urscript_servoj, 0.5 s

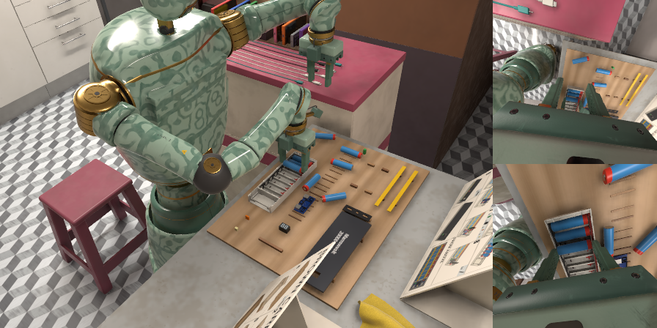R joints 81 -5 -79 88 114 -127 -134, 411 98 49, 0 -1 -100, 100 -2 0, 64. L joints 114 66 -80 128 154 -129 20, 383 275 219, 0 0 -100, 100 -2 0, 44. Torso joints 256. Base. Camera 916 -653 851, -51 55 -66, 78 62 -8
servoj([1.4075, -0.0907, -1.3808, 1.5396, 1.9907, -2.2203, -2.3395]) # right
rq_move(107) # right
servoj([1.9891, 1.1524, -1.4010, 2.2387, 2.6911, -2.2594, 0.3570]) # left
rq_move(153) # left
set_torso([0.256])
set_base([0.000, 0.000, 0.0000])

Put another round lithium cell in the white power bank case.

servoj([1.3970, -0.0897, -1.3815, 1.5360, 1.9753, -2.2160, -2.3482]) # right
rq_move(132) # right
set_base([0.000, 0.000, -0.0003])
